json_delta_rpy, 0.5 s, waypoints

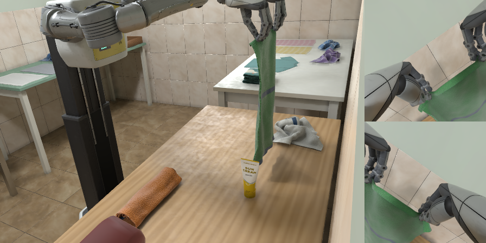R 818 -107 514, 21 8 -97, 98 4 21, 0, tips 17 43 135, 26 57 137, 9 55 135, -11 51 131. L 821 70 513, 21 -9 -97, -97 7 -22, 0, tips 17 -41 135, 27 -56 136, 7 -54 136, -11 -51 131. Base. Camera 1066 -1055 686, -46 79 -42, 88 46 -9

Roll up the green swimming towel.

{"right": {"position": {"x": 49.2, "y": -7.4, "z": -11.3}, "rotation": {"roll": 0.5, "pitch": -3.2, "yaw": 0.1}, "thumb": {"thumb_x": 7.0, "thumb_y": 45.9, "thumb_z": -26.0}, "index": {"index_x": -8.0, "index_y": -28.1, "index_z": -14.1}, "middle": {"middle_x": -3.8, "middle_y": -13.8, "middle_z": -7.0}, "ring": {"ring_x": 0.0, "ring_y": -0.3, "ring_z": 0.0}}, "left": {"position": {"x": 49.5, "y": -7.7, "z": -10.8}, "rotation": {"roll": -0.2, "pitch": -3.3, "yaw": 0.5}, "thumb": {"thumb_x": 6.0, "thumb_y": -44.0, "thumb_z": -25.0}, "index": {"index_x": -8.0, "index_y": 25.0, "index_z": -13.1}, "middle": {"middle_x": -1.8, "middle_y": 15.1, "middle_z": -9.0}}}
